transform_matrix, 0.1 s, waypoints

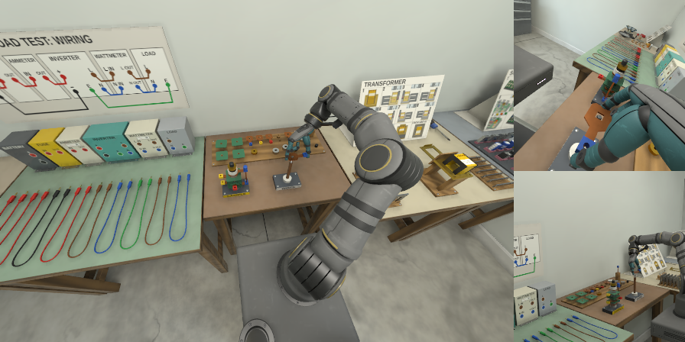R 407 -72 156, -40 1 -92, 3 100 0, 46, tips 13 0 105, 13 79 106, 5 38 53. Base. Head -10 52. Camera 14 145 614, 61 -11 -79, -17 -99 0
matrix: -0.917 0.030 -0.397 0.407 0.028 1.000 0.011 -0.072 0.397 -0.001 -0.918 0.156; gripper: 0.046; thumb: 0.013 0.000 0.105; index: 0.013 0.079 0.106; middle: 0.005 0.038 0.053
base: 0.000 0.000 0.000
head: -0.173 0.909

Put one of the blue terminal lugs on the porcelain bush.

matrix: -0.918 0.031 -0.395 0.406 0.029 1.000 0.012 -0.072 0.396 0.000 -0.918 0.125; gripper: 0.030; thumb: 0.013 0.014 0.106; index: 0.013 0.067 0.107; middle: 0.005 0.038 0.052
